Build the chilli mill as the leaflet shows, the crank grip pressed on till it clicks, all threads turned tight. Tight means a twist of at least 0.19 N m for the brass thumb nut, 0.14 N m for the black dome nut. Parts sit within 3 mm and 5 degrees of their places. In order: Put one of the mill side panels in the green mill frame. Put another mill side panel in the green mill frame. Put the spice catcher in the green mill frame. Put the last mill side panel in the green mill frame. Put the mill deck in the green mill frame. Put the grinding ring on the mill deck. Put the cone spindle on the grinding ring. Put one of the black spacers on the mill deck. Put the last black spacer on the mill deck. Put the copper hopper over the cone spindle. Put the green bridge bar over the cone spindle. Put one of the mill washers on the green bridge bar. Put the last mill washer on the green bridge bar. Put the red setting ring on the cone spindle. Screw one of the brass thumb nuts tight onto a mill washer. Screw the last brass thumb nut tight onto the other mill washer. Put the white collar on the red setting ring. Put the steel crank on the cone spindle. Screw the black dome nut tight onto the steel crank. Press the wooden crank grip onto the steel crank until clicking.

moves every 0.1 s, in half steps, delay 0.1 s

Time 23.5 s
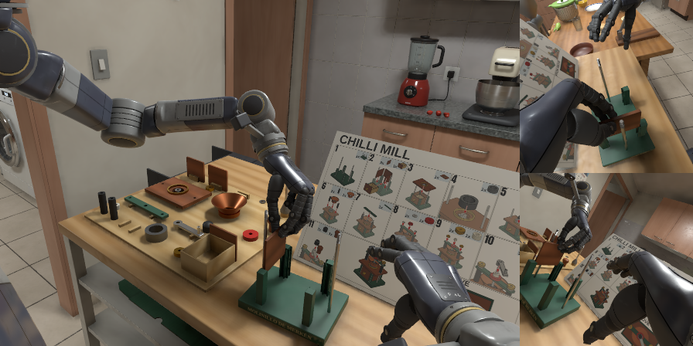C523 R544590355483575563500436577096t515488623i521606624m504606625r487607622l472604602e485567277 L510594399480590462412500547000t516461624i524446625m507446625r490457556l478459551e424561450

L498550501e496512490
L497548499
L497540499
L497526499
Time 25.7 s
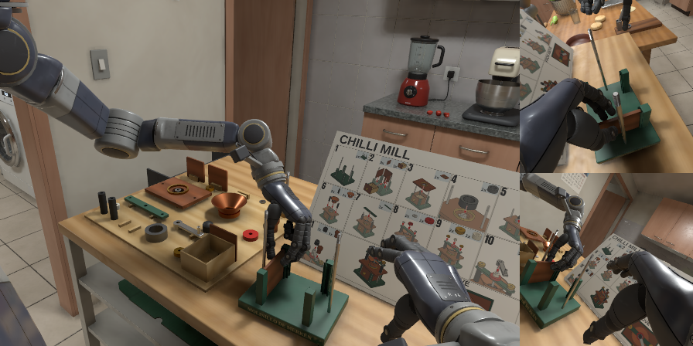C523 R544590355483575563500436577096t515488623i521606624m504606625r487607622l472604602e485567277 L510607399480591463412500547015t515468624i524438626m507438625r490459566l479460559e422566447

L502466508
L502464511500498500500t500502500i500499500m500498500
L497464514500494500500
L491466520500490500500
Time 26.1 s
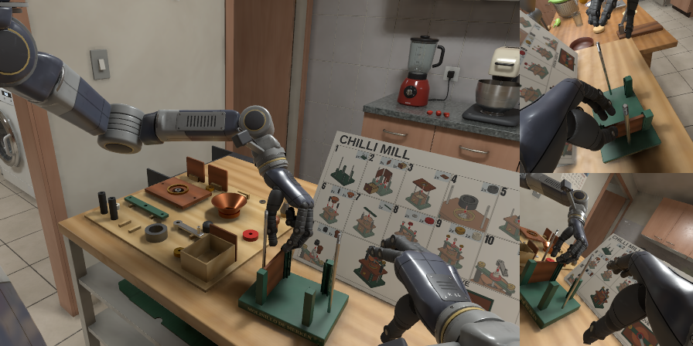C523 R544590355483575563500436576096t515488623i521606624m504606625r487607622l472604602e485567277 L511600401481591463411500546016t515469624i524438626m507437625r490459566l479461560e423564448

L482478539500484500500e469494519
L471490560500476500500
L462496580500470500500
L457500590500466500500
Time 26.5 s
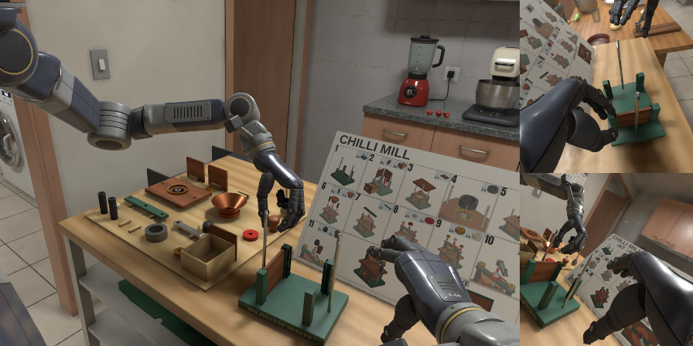C523 R544590355483575563500436576096t515488623i521606624m504606625r487607622l472604602e485567277 L507596411487591460405500532018t515470624i524437626m507436625r490459566l479461560e416563452

L455502595500464500500e428512505
L457502594500466500500e433508501
L457502594500466500500e440508494
L456502593501466502500e445508491
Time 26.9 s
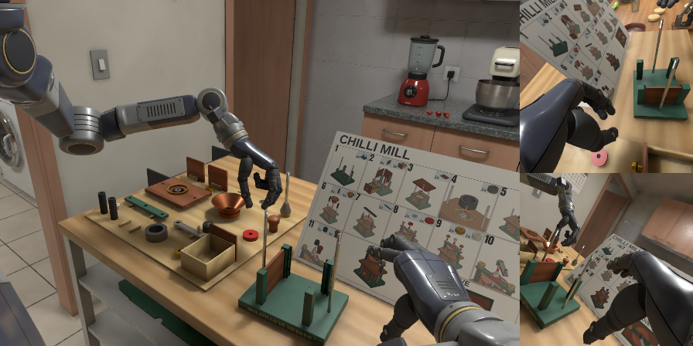C523 R544590356483575563500436577096t515488623i521606624m504606625r487607622l472604602e485567277 L499596430497591458400500508018t515470624i524437626m507436625r490459566l479461560e399567452

L456502593501466502500e450506491
L456502593500466500500e456504490
L457502594500464500500e460502489
L457500594500464500500e466500490
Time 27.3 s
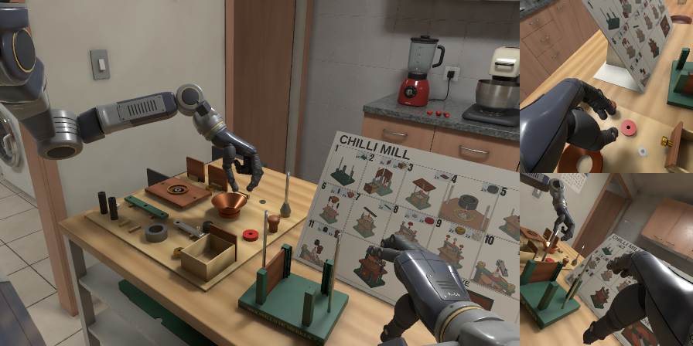C523 R544590356483575563500436577096t515488623i521606624m504606625r487607622l472604602e485567277 L489597454509591459402500478018t515470624i524437626m507436625r490459566l479461560e387569450

L456500593500466500500e471500494
L456502593500466500500e476498496
L456502593501466502500e479496496
L458500592501466502500e483494499
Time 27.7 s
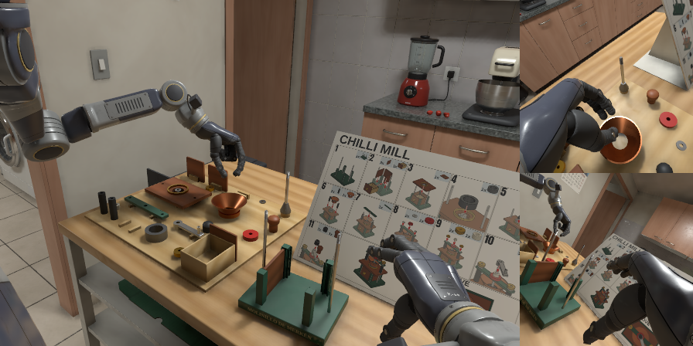C523 R544590356483575563500436577096t515488623i521606624m504606625r487607622l472604602e485567277 L480597475520591463412500453018t515470624i524437626m507436625r490459566l479461560e379569448

L458500592502464499500e487494501
L458502592502464499500e489494502
L459502586500468500500e494492506
L462500580500470500500e498490508
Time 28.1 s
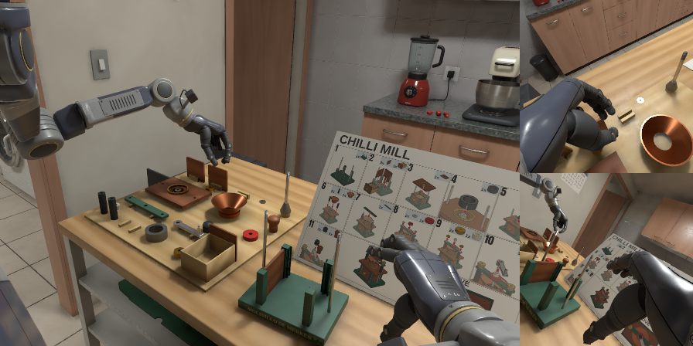C523 R544590356483575563500436577096t515488623i521606624m504606625r487607622l472604602e485567277 L472598494528591469425500433018t515470624i524437626m507436625r490459566l479461560e376568447

L470500563501476502500e500490507
L478500544501482502500e501494506
L488500522502490499500e500498504
hold
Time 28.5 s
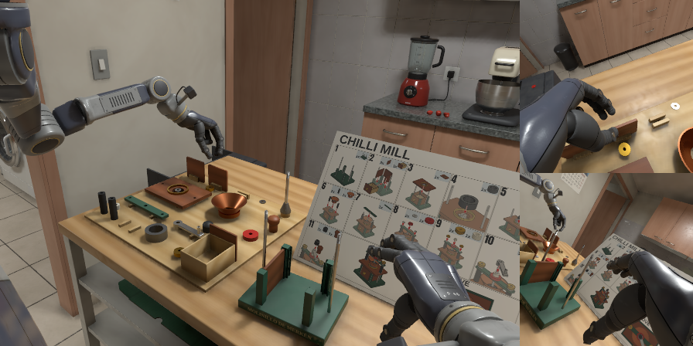C523 R544590356483575563500436577096t515488623i521606624m504606625r487607622l472604602e485567277 L465599509533591475440500420018t515470624i524437626m507436625r490459566l479461560e375566449

hold
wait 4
L500498496
hold
hold
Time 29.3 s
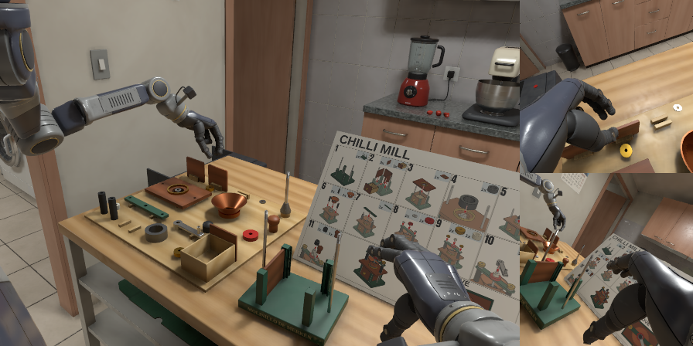C523 R544590356483575563500436577096t515488623i521606624m504606625r487607622l472604602e485567277 L465599510534591475440500420018t515470624i524437626m507436625r490459566l479461560e375566449

hold
L499518498
L497538499
L496542498498500501500
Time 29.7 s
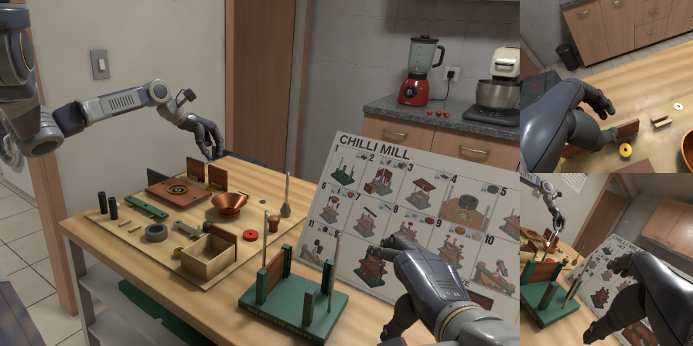C523 R544590356483575563500436577096t515488623i521606624m504606625r487607622l472604602e485567277 L465602509534591475440500420018t515470624i524437626m507436625r490459566l479461560e375567448

L499536498t500495500i500505500m500504500
L499528498t500494500i500506500m500505500
L498518497i499506500
L498508497t500495500i499506500m500505500
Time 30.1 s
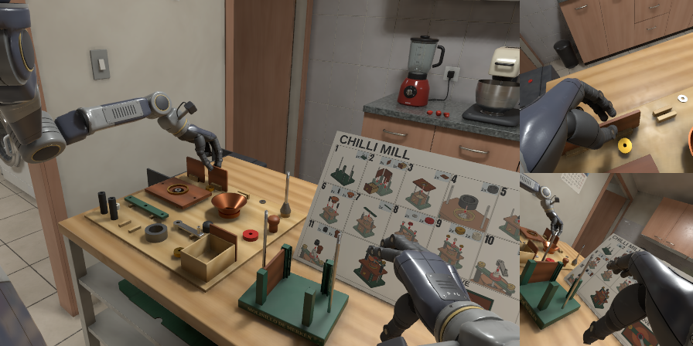C523 R544590356483575563500436577096t515488623i521606624m504606625r487607622l472604602e485567277 L465609510533591474440499420011t515466625i524441626m507439625r490459566l479461560e377569446

L499500498t500495500i500506500m500505500
Lt500495500i500506500m500505500
Lt500500499i500502499m500505500
Lt501495498i499504498m499502499
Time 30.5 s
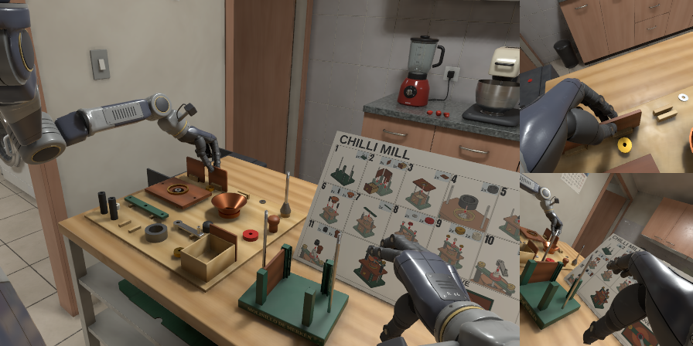C523 R544590356483575563500436577096t515488623i521606624m504606625r487607622l472604602e485567277 L465610509534591475440500420002t515463625i524446627m507445626r490459566l479461560e377570446

Lt501487496i498507497m499504498r500500498l500499498
Lt502479493i498506497m499505497r500500497l501500497
Lt503478492i498506497m500505497l501499497
Li498507497r500500497l501499497
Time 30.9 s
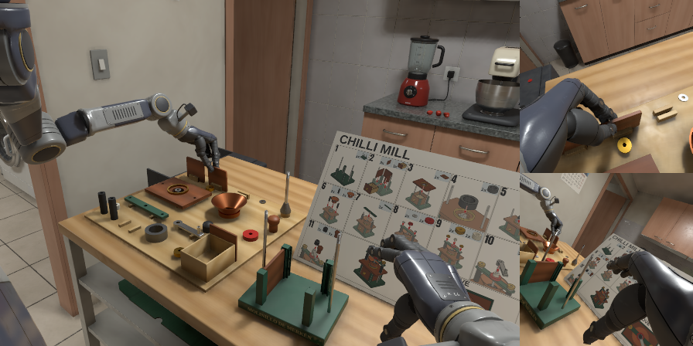C523 R544590356483575563500436577096t515488623i521606624m504606625r487607622l472604602e485567277 L465610509534591474440499420000t514463625i523449626m506447625r490459564l479461558e377570446

Lt502480493i499507497r500500497
Li499507497l500500498
Li499507497r500500497l500500498
L499494498
L498476497i498507497r500499497l500499498
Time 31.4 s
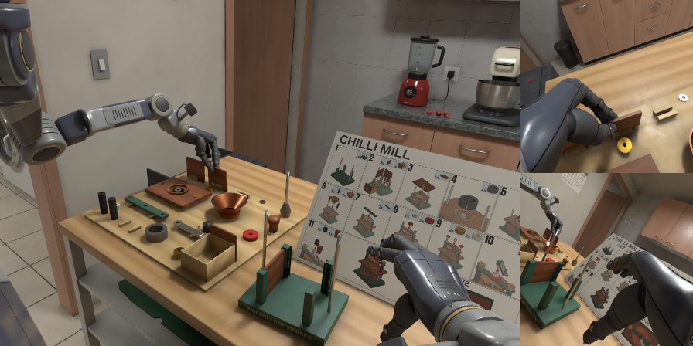C523 R544590356483575563500436577096t515488623i521606624m504606625r487607622l472604602e485567277 L465610509534591474440499420000t514463625i524449626m507447625r490460560l479460554e377570446

L500454496502502499500
L504442488502508499500e493476519
L511440472500514500500i498506497r499499498l500499498
L523454450500520500500
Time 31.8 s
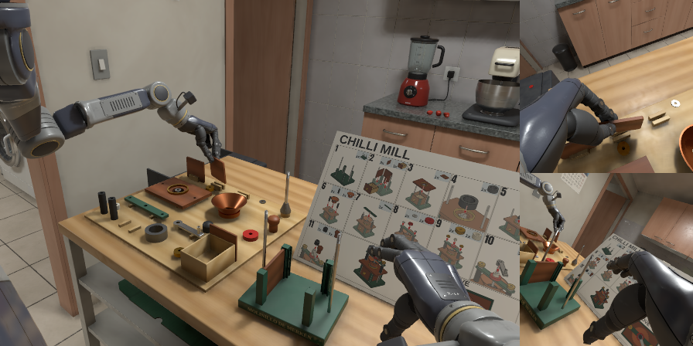C523 R544590356483575563500436577096t515488623i521606624m504606625r487607622l472604602e485567277 L466602508533591474438500421000t513463625i524450625m507446625r490459558l479459552e376567448

R499500498 L537474430500526500500t505480492i498505497m499507496
L546484415500530500500
L549486409500530500500e516500507
L548486407500530500500e517498508
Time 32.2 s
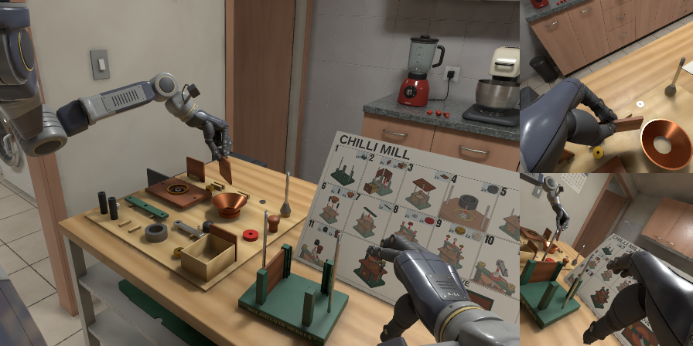C523 R544590356483575563500436577096t515488623i521606624m504606625r487607622l472604602e485567277 L475595492527591468423500436000t513462625i523450626m507446625r490458556l478458551e377566449

L547486405500532500500e524498509
L547486405497530499500e530498510
L548486407497530499500e533496512
L549486409500530500500e539494514
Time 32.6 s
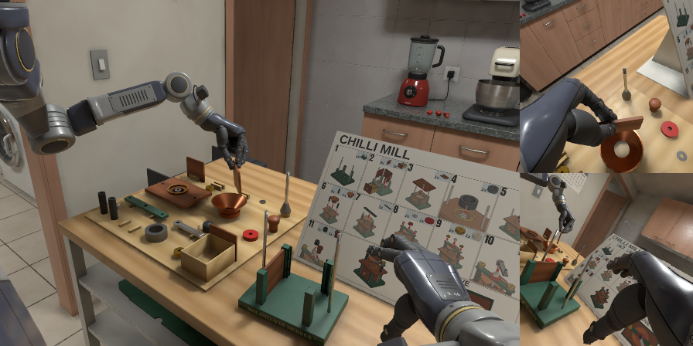C523 R544590356483575563500436577096t515488623i521606624m504606625r487607622l472604602e485567277 L485592471518591462410499456000t513462625i523450626m507446625r490458556l478458551e381566451

L548486407500530500500e544492515
L548486407500530500500e549492515
L548486407499530498500e553490514
L548486407499530498500e559488513
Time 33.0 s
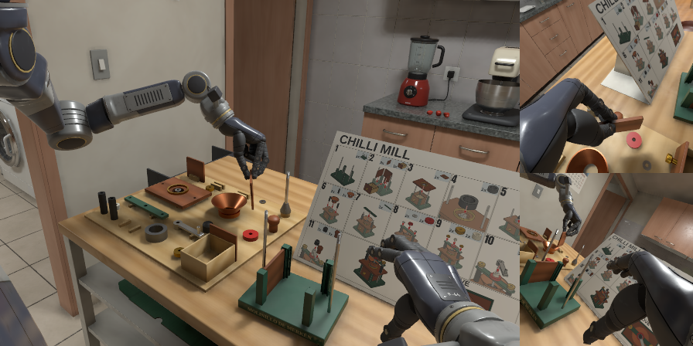C523 R544590356483575563500436577096t515488623i521606624m504606625r487607622l472604602e485567277 L497589450509591459402499478000t513462625i523450626m507446625r490458556l478458551e391564454

L548486407500530500500e565486510
L548486407500530500500e570482506
L548486407499530498500e574482502
L548486407499530498500e578482497
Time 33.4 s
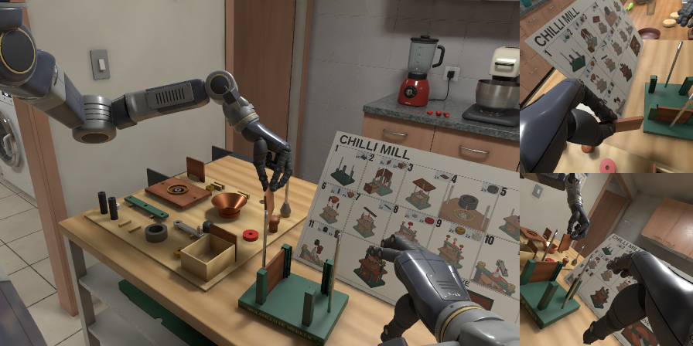C523 R544590356483575563500436577096t515488623i521606624m504606625r487607622l472604602e485567277 L508586430499591458400499502000t513462625i523450626m507446625r490458556l478458551e405561456

L548486407500530500500e582480492
L548486407500528500500t506480493r500499500e585476485
L548486407499528498500e586476475
L547488408499530498500e586474468
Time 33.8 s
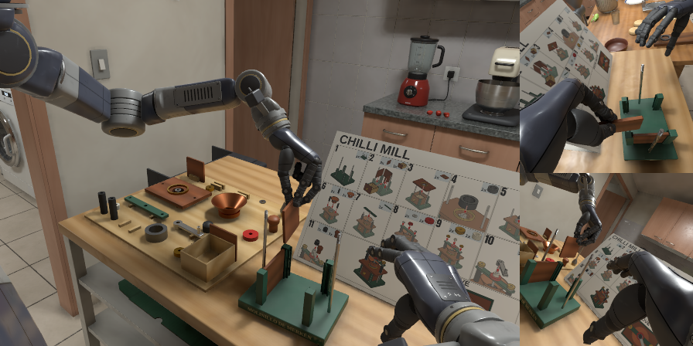C523 R544590356483575563500436577096t515488623i521606624m504606625r487607622l472604602e485567277 L519584409489591459403499524000t514462625i523450626m507446625r490458556l478458551e423556454

L545488409502530499500
L539494422502526499500
L531504439499522498500
L517518463499514498500
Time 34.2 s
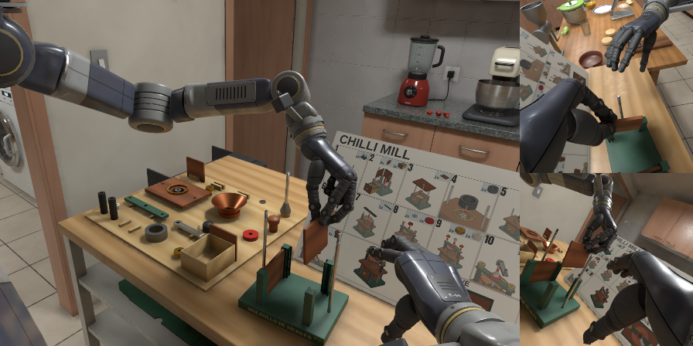C523 R544590355483575563500436577096t515488623i521606624m504606625r487607622l472604602e485567277 L528582391480591463411499545000t514463625i523450626m507446625r490457556l478458551e441551446

L507528481499508498500
L500522496
L497506499
L497498502500500500500
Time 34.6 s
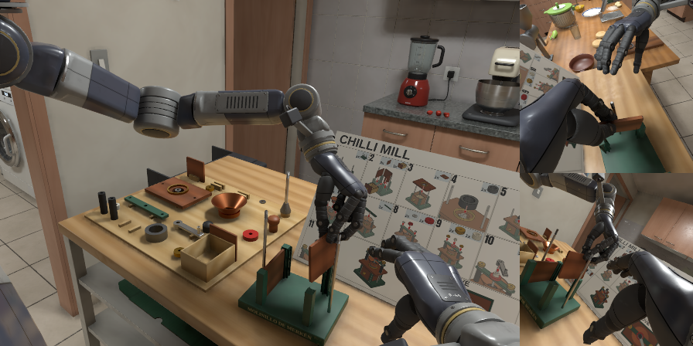C523 R544590355483575563500436576096t515488623i521606624m504606625r487607622l472604602e485567277 L530587387479591464413500550000t514463625i523450626m507446625r490457556l478458551e446552441

hold
Lt506480492i499504497m499507497
L498498501502492503500
L498498501504484507500
L497498499505482509500t504483494i498510496e502486508
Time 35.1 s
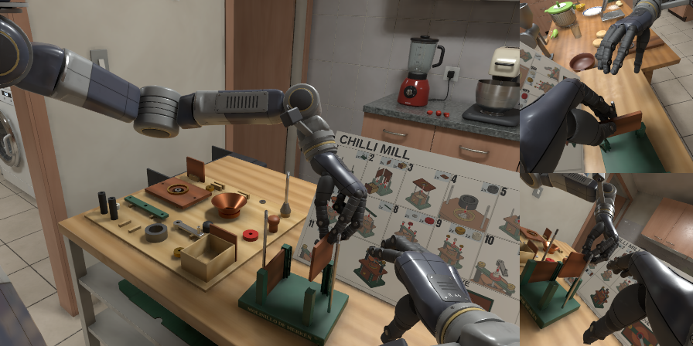C523 R544590355483575563500436576096t515488623i521606624m504606625r487607622l472604602e485567277 L530587387478591464412498548000t515461624i524446626m507445625r490457556l478458551e445551441

L497496499504480510500
L498496501502482508500
L498498501503486505500
hold
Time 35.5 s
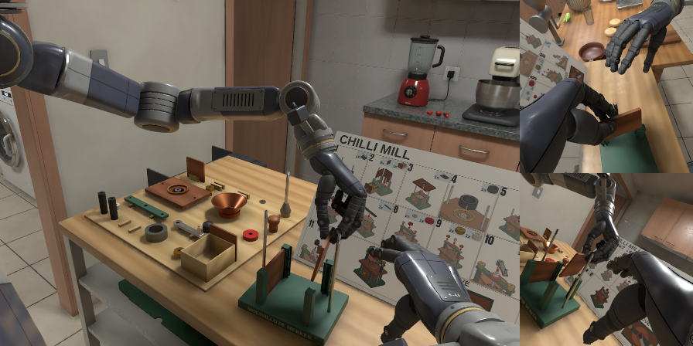C523 R544590355483575563500436576096t515488623i521606624m504606625r487607622l472604602e485567277 L531586387478590463407491535000t516460624i525446626m507445625r490457556l478458551e445549443

hold
L497498499
Lt502484494
hold
hold
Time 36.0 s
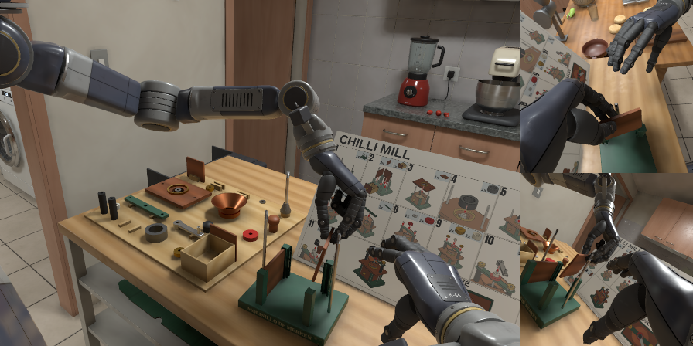C523 R544590355483575563500436576096t515488623i521606624m504606625r487607622l472604602e485567277 L531587387478590463406490532000t516460624i525446626m507445625r490457556l478458551e445549443

L496498500
hold
L497498502
hold
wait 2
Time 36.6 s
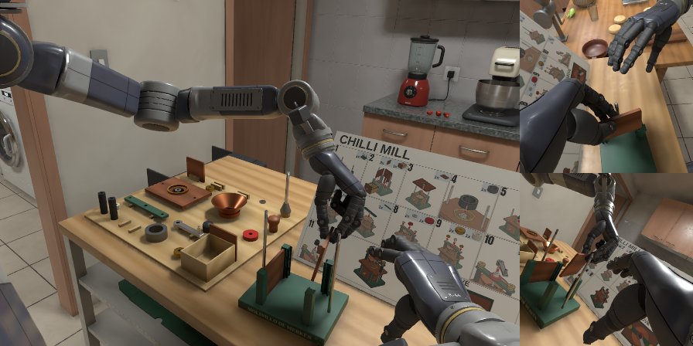C523 R544590355483575563500436576096t515488623i521606624m504606625r487607622l472604602e485567277 L530586388478590463406490532000t516460624i525446626m507445625r490457556l478458551e445549444

L496500500499506494500
L496500500497512488500
L496500500497514483500
L494500501496516482500
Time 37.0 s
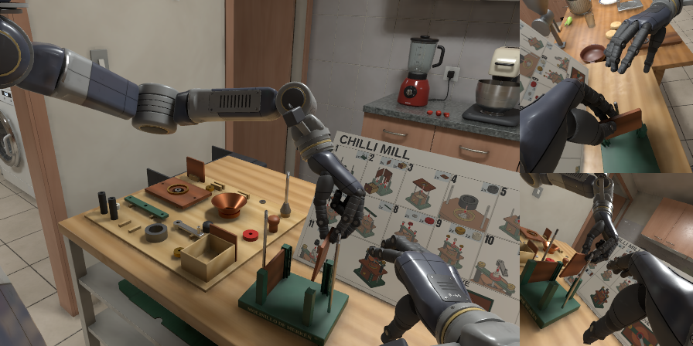C523 R544590355483575563500436576096t515488623i521606624m504606625r487607622l472604602e485567277 L530587388481591463407496538000t516460624i525446626m507445625r490457556l478458551e444551444

L494500501495514484500
L497498502495510489500
L498498501499506494500
L497498499
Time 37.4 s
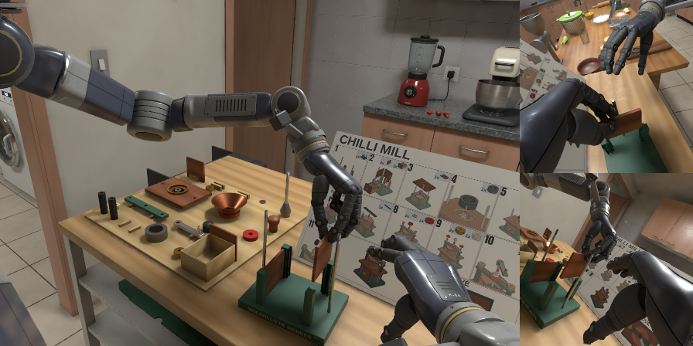C523 R544590356483575563500436576096t515488623i521606624m504606625r487607622l472604602e485567277 L530587388487592462412507546000t516460624i525446626m507445625r490457556l478458551e441554444

hold
hold
L497500499
L497502499
L497506499t501485494m499507497
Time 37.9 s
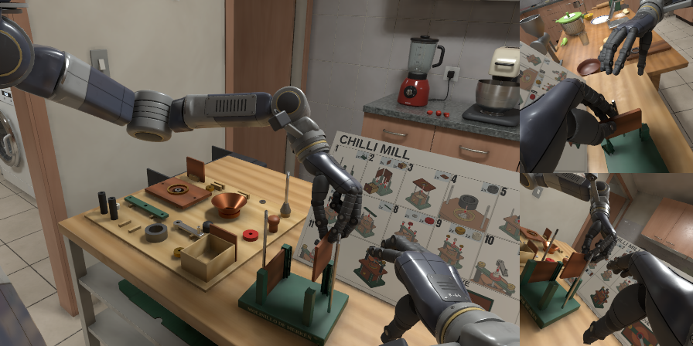C523 R544590355483575563500436576096t515488623i521606624m504606625r487607622l472604602e485567277 L530587388487592462412507546000t516460624i525446626m507445625r490457556l478458551e441555444

L497508499
L497508499
L497508499
L497506499
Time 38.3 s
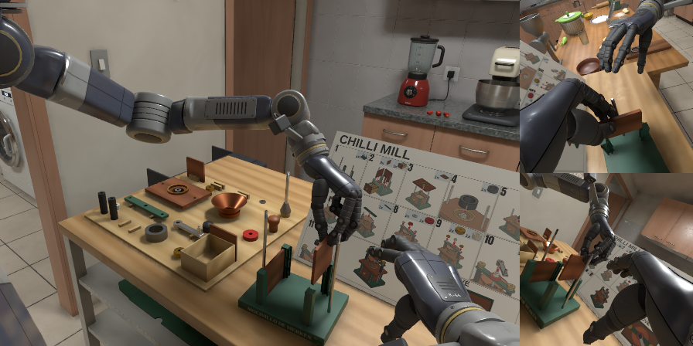C523 R544590355483575563500436576096t515488623i521606624m504606625r487607622l472604602e485567277 L530588388487592462412507547000t515461624i524446626m507445625r490457556l478458551e441555443

L497506499
L497506499
L497506499
L498506501
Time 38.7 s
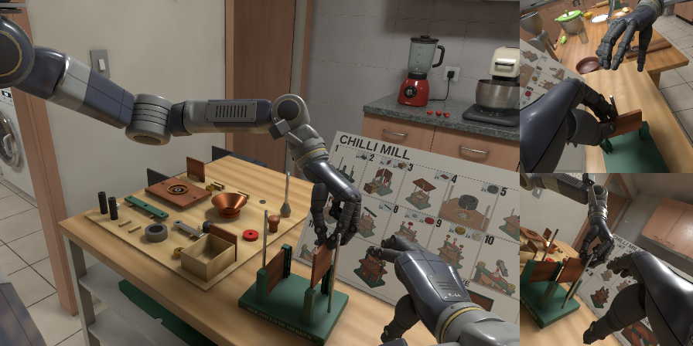C523 R544590355483575563500436576096t515488623i521606624m504606625r487607622l472604602e485567277 L530591387487592462412507546000t515461624i524446626m507445625r490457556l478458551e441556443

hold
hold
hold
L497514499
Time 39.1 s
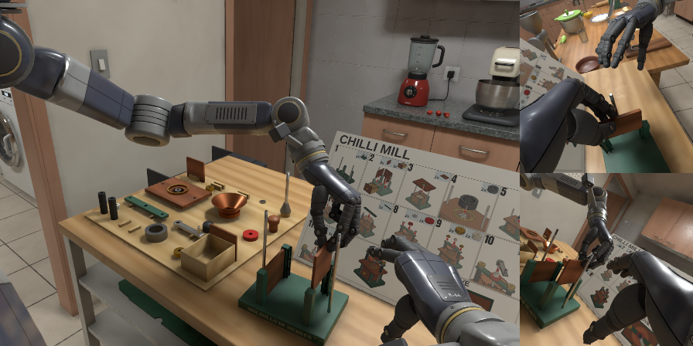C523 R544590355483575563500436576096t515488623i521606624m504606625r487607622l472604602e485567277 L530592388487592462412507546000t515461624i524446626m507445625r490457556l478458551e441557442

L497530499502498499500
L497544499e496512493
L497550499e496514490
L497546499e497516488
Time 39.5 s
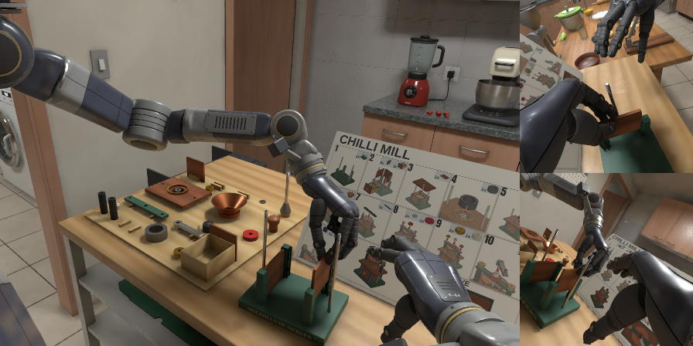C523 R544590355483575563500436576096t515488623i521606624m504606625r487607622l472604602e485567277 L530599388488592463411507546000t515461624i524446626m507445625r490457556l478458551e440559441

L497538499502498499500e498512489
L497526499
L497516499t501488496i498508497m499505498
Lt500496499i499503499m500502499
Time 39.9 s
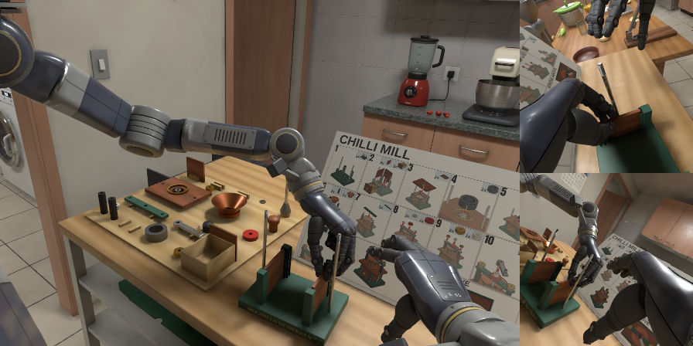C523 R544590355483575563500436576096t515488623i521606624m504606625r487607622l472604602e485567277 L530607387488592463411507545000t515461624i524446626m507445625r490457556l478458551e439562439

Lt500501500i500499500m500499500
Lt500502500i500498500m500498500
Lt500503500i500496500m500497500
Lt500504500i500496500m500496500
Lt500505500i500493500m500495500r500500503l500502504
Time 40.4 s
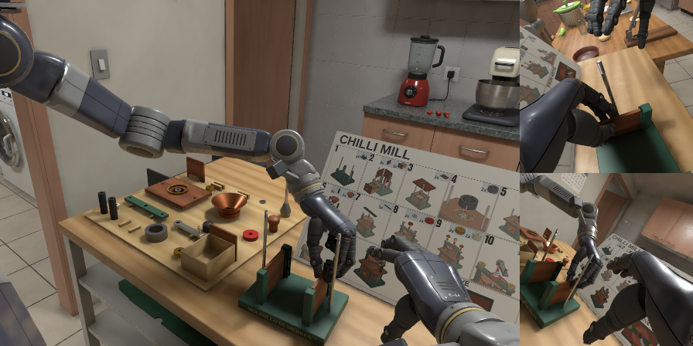C523 R544590355483575563500436576096t515488623i521606624m504606625r487607622l472604602e485567277 L530607387488592463411507545004t515463624i525445626m506444625r490457556l478458551e439562439

Lr500501504l500501503
Lt500502500i499497500r500502507l501502506
Li499498500l501500503
Lr500500503l500500503
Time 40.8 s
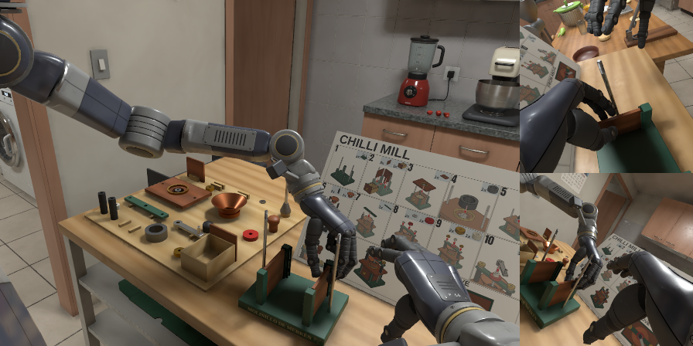C523 R544590356483575563500436577096t515488623i521606624m504606625r487607622l472604602e485567277 L530607388488592463411507545014t515468624i524439626m506438625r490459560l478460554e439562439

Lr500500502l500500502
Lr500500502
hold
Ll501500501
L496496500r500501501
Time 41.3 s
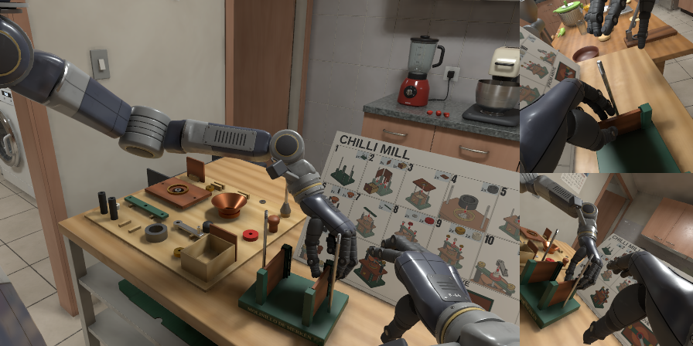C523 R544590355483575563500436576096t515488623i521606624m504606625r487607622l472604602e485567277 L530607387488592463411507545015t515468624i523438626m506438625r490459565l478460558e439562439

L497486502
L499474506l500501501
L501466509
L502462511
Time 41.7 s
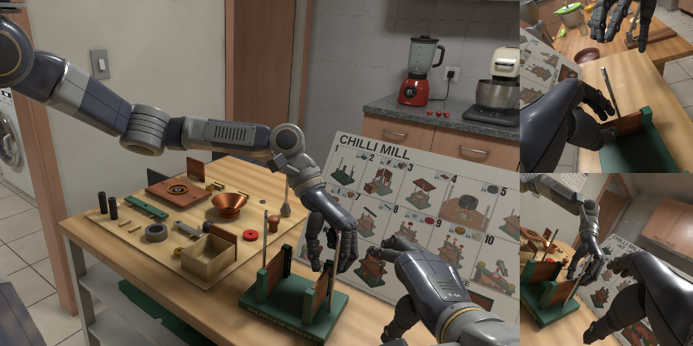C523 R544590355483575563500436576096t515488623i521606624m504606625r487607622l472604602e485567277 L530604388488592463411507545015t515468624i523438626m506438625r490460566l479461559e439561440

L500458507500504500500
L499452503502508499500
L497436499504514500500
L496418500506522499500e534446510
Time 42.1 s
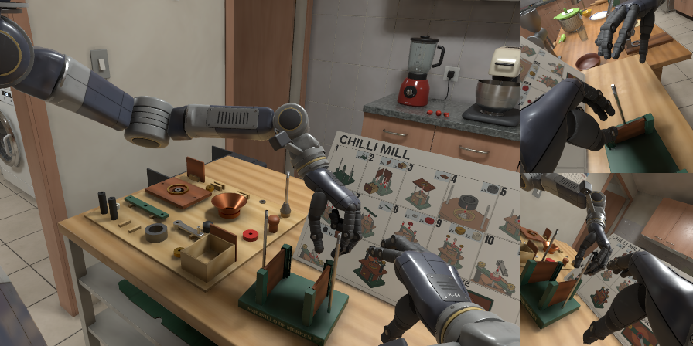C523 R544590356483575563500436576096t515488623i521606624m504606625r487607622l472604602e485567277 L531594390487593465413506549015t515468624i523438626m506438625r490460566l478461560e441557442

L486410504507530500500
L476416507507534500500t500504500i501496500m500496500
L469438510508534498500t500512500i501488500m500487500
L463460513508534498500t500520500i500480500m500480500
